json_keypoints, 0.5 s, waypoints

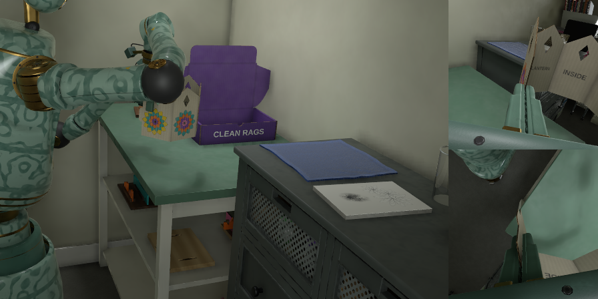R 395 -189 228, -3 6 -100, 72 69 2, 1. L 513 -42 205, 53 -85 -6, -85 -53 -1, 0. Base. Camera -98 -1514 615, 46 83 -33, 89 -46 7
{"right": {"points": [398.4, -196.5, 347.7, 387.0, -196.8, 227.8, 402.3, -182.1, 228.2]}, "left": {"points": [449.0, 59.2, 211.1, 503.9, -47.8, 204.5, 521.2, -37.0, 204.6]}, "base": [0.0, 0.0, 0.000]}

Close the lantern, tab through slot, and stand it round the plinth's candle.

{"right": {"points": [426.8, -167.1, 354.8, 414.8, -162.8, 235.0, 434.0, -157.3, 235.0]}, "left": {"points": [451.6, 42.8, 216.2, 513.0, -60.6, 209.3, 529.7, -48.7, 209.3]}}
